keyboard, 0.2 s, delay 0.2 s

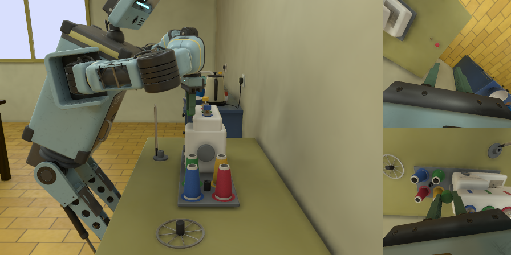R -2 235 1076, 0 100 0, -27 0 96, 26. L -14 171 1637, -1 100 1, -45 -1 89, 37. Base. Camera 517, 0 27 96, 100 0 0

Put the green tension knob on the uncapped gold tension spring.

R> d22 r17 w39 q5 x26
